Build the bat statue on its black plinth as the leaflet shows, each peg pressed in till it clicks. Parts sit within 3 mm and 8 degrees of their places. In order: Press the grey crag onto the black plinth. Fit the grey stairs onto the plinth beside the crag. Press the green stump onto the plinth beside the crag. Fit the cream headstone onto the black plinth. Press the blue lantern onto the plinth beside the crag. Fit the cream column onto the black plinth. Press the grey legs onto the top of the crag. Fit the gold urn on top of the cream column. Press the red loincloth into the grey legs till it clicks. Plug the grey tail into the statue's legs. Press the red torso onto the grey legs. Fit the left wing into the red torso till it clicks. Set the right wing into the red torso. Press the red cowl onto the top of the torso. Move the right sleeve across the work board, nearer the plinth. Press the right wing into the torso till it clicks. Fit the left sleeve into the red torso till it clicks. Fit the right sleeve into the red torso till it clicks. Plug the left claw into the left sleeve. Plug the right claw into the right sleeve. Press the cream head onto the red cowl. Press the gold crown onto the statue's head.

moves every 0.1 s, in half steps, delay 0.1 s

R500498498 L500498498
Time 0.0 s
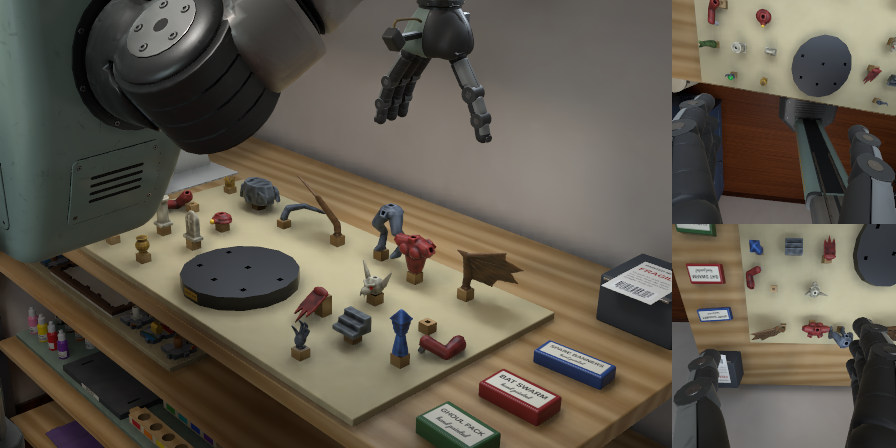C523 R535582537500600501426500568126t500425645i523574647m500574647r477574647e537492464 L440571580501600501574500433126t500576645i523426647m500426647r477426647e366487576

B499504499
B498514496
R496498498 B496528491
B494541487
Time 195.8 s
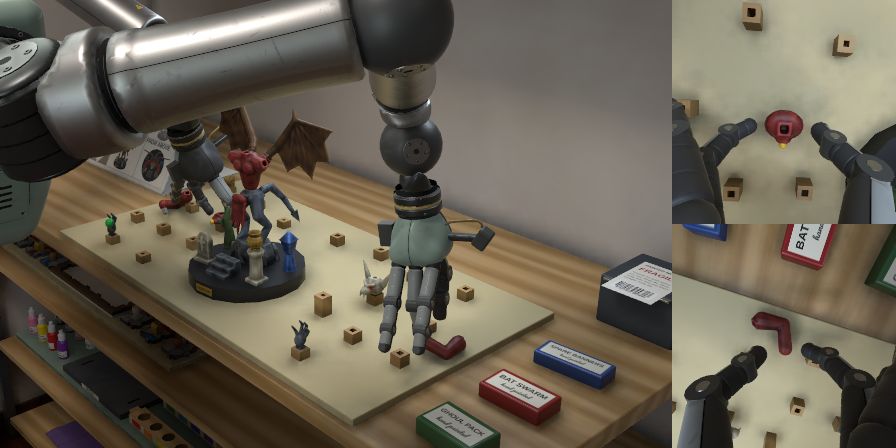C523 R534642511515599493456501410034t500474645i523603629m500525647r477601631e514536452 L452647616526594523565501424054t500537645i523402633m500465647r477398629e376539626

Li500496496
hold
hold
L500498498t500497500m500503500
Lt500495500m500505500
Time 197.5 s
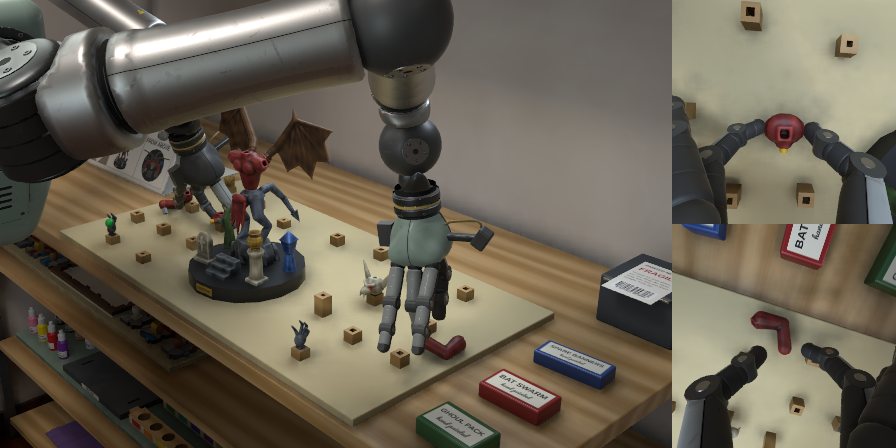C523 R533642511515599493456501410034t500474645i523603629m500525647r477601631e514536452 L452648617526593524566501424037t500529644i523406636m500474646r477404634e376542627

Li500504502r500507504
L498494498i500502502r500507504
L498484498i500504502r500507504
L496470500i500506503r500507504
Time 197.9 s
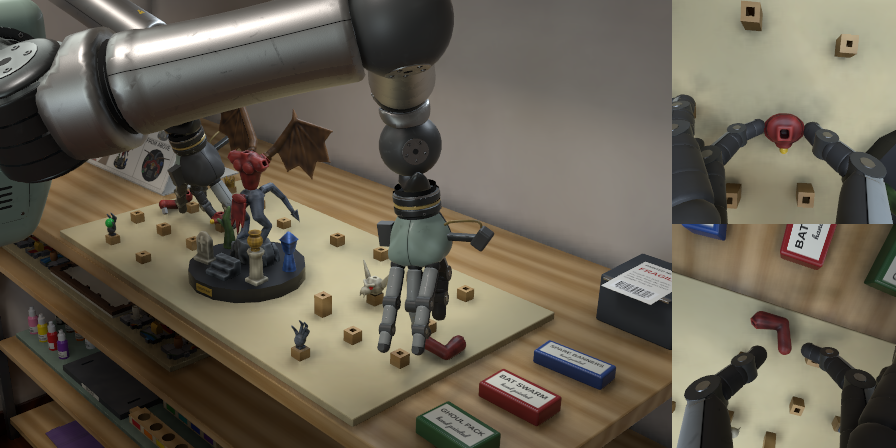C523 R533642511515599493456501410034t500474645i523603629m500525647r477601631e514536452 L452648617526593524566501424037t500528644i523412640m500474646r477412640e376542627

L490460503i500505503r500507504
L480450502i500505502r500506503
L470440497i500504502
L462432486
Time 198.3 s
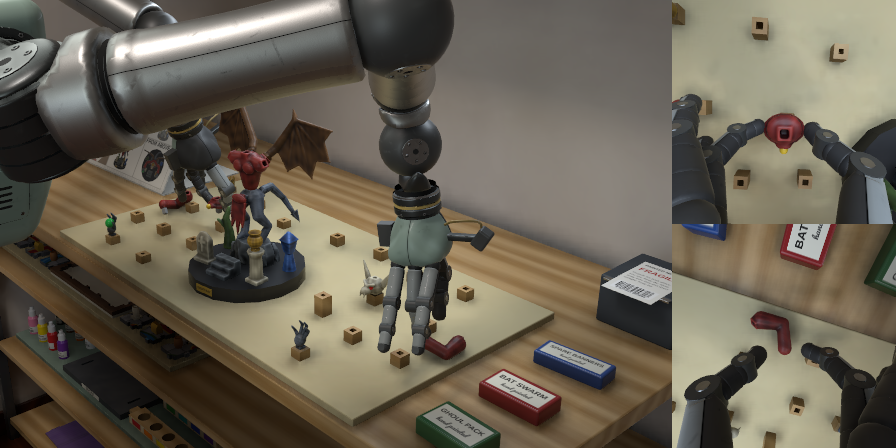C523 R534642511515599493456501410034t500474645i523603629m500525647r477601631e514536452 L450640617526593524566501424037t500528644i523417643m500474646r477420644e372537627

L460424468500498500500i500504501e467454492
L466424454e482450486
R500498498 L475424442500496500500e494450483
L483428436e508450479
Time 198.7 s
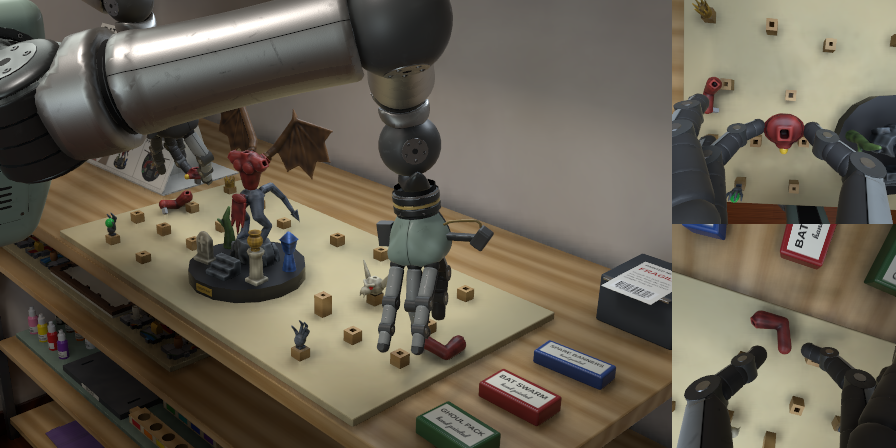C523 R533641511515599493456501410034t500474645i523603629m500525647r477601631e514536452 L442624611527593524566501425037t500528644i523422645m500474646r477422645e364528625

L490430433498496502500e519448474
L498430428498496502500e530444466
L508432427500496500500e537432451
L518436427500494500500e540424441
